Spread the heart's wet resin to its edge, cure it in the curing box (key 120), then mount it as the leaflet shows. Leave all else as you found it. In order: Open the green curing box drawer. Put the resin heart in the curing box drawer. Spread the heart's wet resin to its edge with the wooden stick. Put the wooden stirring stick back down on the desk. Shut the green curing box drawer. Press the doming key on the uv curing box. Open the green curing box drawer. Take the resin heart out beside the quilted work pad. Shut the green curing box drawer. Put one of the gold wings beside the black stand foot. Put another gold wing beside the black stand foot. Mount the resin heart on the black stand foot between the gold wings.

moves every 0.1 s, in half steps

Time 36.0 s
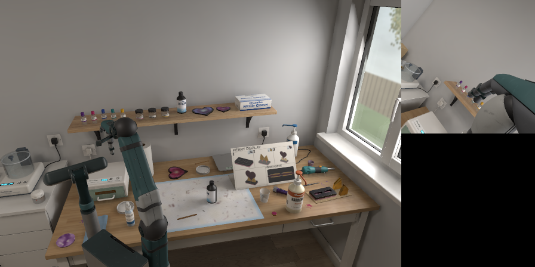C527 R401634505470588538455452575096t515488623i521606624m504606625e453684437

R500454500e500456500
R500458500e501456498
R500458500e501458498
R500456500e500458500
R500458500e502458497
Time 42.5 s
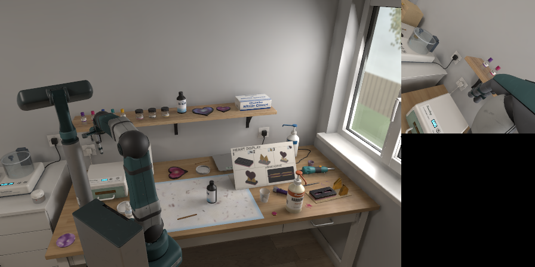C527 R369671557491599513446484582096t515488623i521606624m504606625e441614454

R485608521492500495500
R484608523492500495500
R484608523492500495500
R486608522492500495500
R487604520492500495500
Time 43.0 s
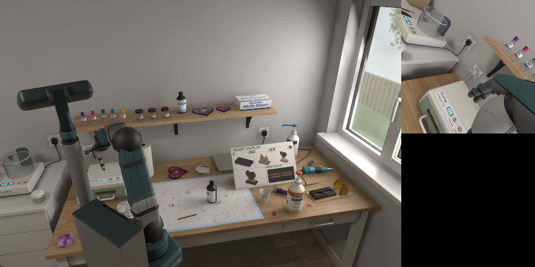C527 R365699563496600505445494583096t515488623i521606624m504606625e432616468

R487598520493500496500
R489576517495500497500
R493552512497500498500
R497526505
hold
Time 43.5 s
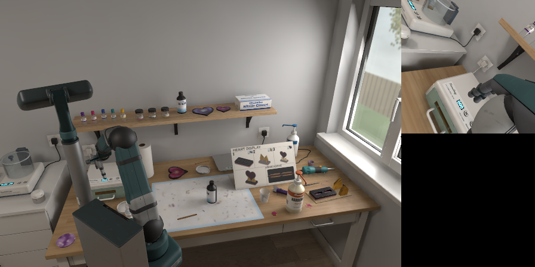C527 R363714566499600502445498584096t515488623i521606624m504606625e426621478

hold
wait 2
E501501
E514503
E538507
E571513
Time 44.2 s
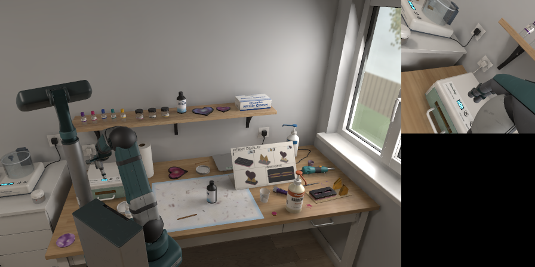C527 R363714566499600502445498584096t515488623i521606624m504606625e426621478

E603519
E631524
E650528
E661530
E661530
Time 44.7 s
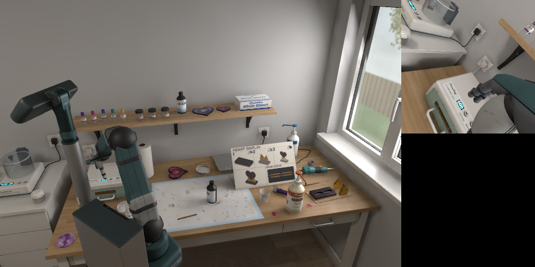C527 R363714566499600502445498584096t515488623i521606624m504606625e426621478

E652528
E632524
E605519
E570513
hold
